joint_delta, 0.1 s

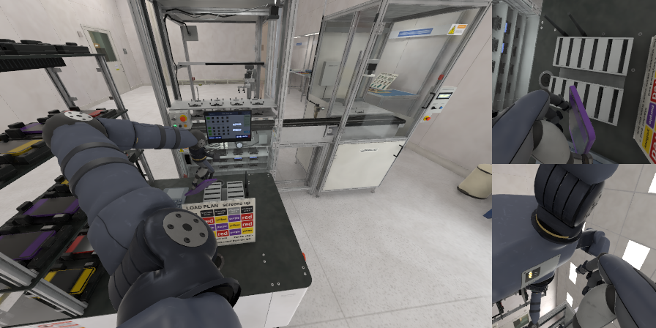R joints 27 82 -47 132 6 77 36, 227 -143 354, -14 98 -15, -59 4 80, 70, tips 15 -12 123, 15 101 125, 6 43 74, -10 40 66, -21 39 60. L joints 51 116 -77 99 97 -61 6, 222 636 154, -53 -11 -84, -77 -35 53, 46, tips 16 -7 125, 15 -92 125, 7 -45 63, -10 -43 56, -22 -42 51. Torso joints 763. Base. Head 57 34. Camera 98 75 643, 45 69 -57, 84 -54 0

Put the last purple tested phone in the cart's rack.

R500500500500500501500499t500500501i500504498m500500500r500500500l500500500 L460505486522406525615485t501476497i502526499m500500500r500501500l501501500 B500500500
